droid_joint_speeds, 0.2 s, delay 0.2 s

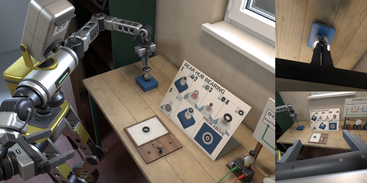R joints 16 64 47 103 -50 97 -32, 321 -373 441, 47 84 -26, 88 -46 10, 110. L joints 84 93 -83 106 -89 91 153, 341 477 151, 0 0 -100, 64 77 0, 5. Torso joints 417. Base. Camera 664 -742 1019, -22 73 -65, 96 29 0

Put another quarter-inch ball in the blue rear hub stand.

[0.00, 0.00, 0.00, 0.00, 0.00, 0.00, 0.00, 0.00, -0.02, 0.00, -0.01, 0.01, -0.01, -0.03, 0.01, 1.00, 0.000, 0.000, 0.000, 0.00]
